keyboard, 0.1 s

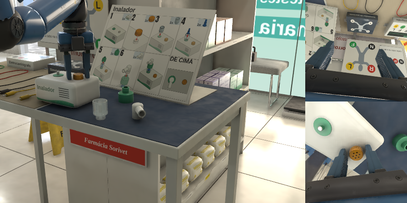R -217 260 1016, 0 100 0, 94 0 35, 41. L -398 53 1208, 35 82 45, -79 0 62, 94. Camera 349, 0 32 95, 100 0 0

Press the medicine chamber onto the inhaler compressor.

R> r8 z4 L> w1
